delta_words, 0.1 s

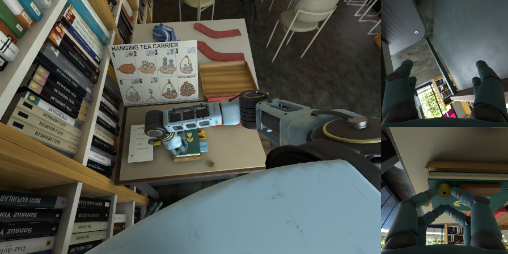R -37 652 279, 34 94 6, -15 -1 99, 18, tips 19 -17 130, 19 17 131, -19 5 127, -19 -5 127. L -136 880 11, 52 66 54, -30 -46 84, 112, tips 19 66 131, 19 -66 131, -19 -66 131, -19 66 131. Base. Head -27 60. Camera 1529, 0 87 50, 100 0 0

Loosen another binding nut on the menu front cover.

R up 1 away 5 ccw 15 close 15t500526486i500459473m500474481r500527481 L right 0 tipaway 0 B500500500 E500499
